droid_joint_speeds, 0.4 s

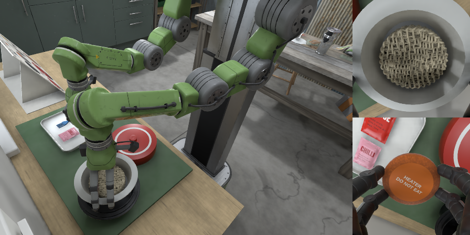R joints -5 0 51 63 115 153 -4, 526 -158 136, 0 0 -100, -57 82 0, 66, tips 19 -41 147, 18 41 146, -18 41 146, -18 -41 146. L joints -13 18 51 35 133 131 19, 595 79 137, 0 0 -100, 60 80 0, 126, tips 19 88 137, 18 -86 139, -18 -85 139, -18 90 136. Torso joints 698. Base. Camera 732 413 691, -57 -47 -68, -70 70 11

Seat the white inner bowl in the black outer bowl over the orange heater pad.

[-0.03, 0.02, -0.01, 0.00, 0.00, 0.00, 0.03, 0.59, 0.000, 0.000, 0.000, 0.000, 0.000, 0.000, 0.000, 0.000, 0.000, 0.000, 0.000, 0.000, 0.03, -0.44, 0.35, 0.19, -0.12, 0.18, -0.15, 0.00, 0.000, 0.000, 0.000, 0.000, 0.000, 0.000, 0.000, 0.000, 0.000, 0.000, 0.000, 0.000, 0.000, 0.000, 0.000, 0.000]
